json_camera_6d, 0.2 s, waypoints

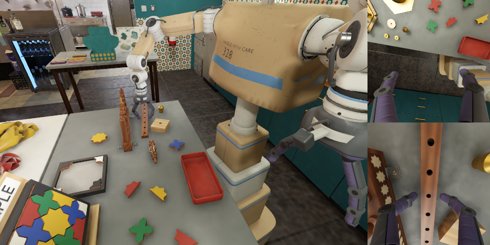R -224 -35 1083, 0 83 56, 99 -9 14, 46, tips 0 -32 146, 0 31 147. L 221 107 340, 0 83 56, -47 -49 73, 126, tips 0 75 146, 0 -74 147. Base. Camera 599, 0 -83 -56
{"right": {"position": [-0.224, -0.035, 1.083], "rotation": [-0.169, -0.548, 0.819, 0.986, -0.095, 0.140], "gripper": 0.046, "thumb": [0.000, -0.032, 0.146], "index": [0.000, 0.031, 0.147]}, "left": {"position": [0.221, 0.107, 0.340], "rotation": [-0.881, 0.262, -0.393, -0.472, -0.493, 0.731], "gripper": 0.126, "thumb": [0.000, 0.075, 0.146], "index": [0.000, -0.074, 0.147]}, "base": [0.000, 0.000, 0.000]}

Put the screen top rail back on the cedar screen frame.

{"right": {"position": [-0.224, -0.031, 1.087], "rotation": [-0.169, -0.547, 0.820, 0.986, -0.092, 0.142], "gripper": 0.046, "thumb": [0.000, -0.032, 0.146], "index": [0.000, 0.032, 0.147]}, "left": {"position": [0.221, 0.107, 0.340], "rotation": [-0.881, 0.262, -0.393, -0.472, -0.493, 0.731], "gripper": 0.126, "thumb": [0.000, 0.075, 0.146], "index": [0.000, -0.074, 0.147]}, "base": [0.000, 0.000, 0.000]}
